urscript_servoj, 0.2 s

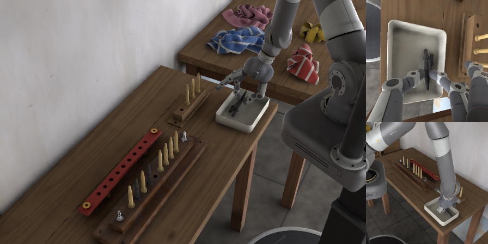R joints 18 46 -6 118 54 36 -115, 517 -74 882, 15 36 -92, 88 37 29, 8, tips 0 -17 175, 30 98 175, 0 14 178, -30 98 175. Torso joints 878. Base. Camera -414 982 1965, 58 -47 -66, -62 -78 1
servoj([0.3086, 0.8038, -0.0992, 2.0664, 0.9391, 0.6229, -2.0022])
rq_move(242)
set_thumb([0.000, -0.017, 0.175])
set_index([0.030, 0.098, 0.175])
set_middle([0.000, 0.014, 0.178])
set_ring([-0.030, 0.098, 0.175])
set_torso([0.878])
set_base([0.000, 0.000, 0.0000])

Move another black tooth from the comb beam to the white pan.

servoj([0.3173, 0.8221, -0.0955, 2.0507, 0.9446, 0.6178, -2.0099])
rq_move(255)
set_thumb([0.000, -0.013, 0.174])
set_index([0.030, 0.099, 0.174])
set_middle([0.000, 0.007, 0.176])
set_ring([-0.030, 0.099, 0.174])
set_base([0.000, 0.000, 0.0003])
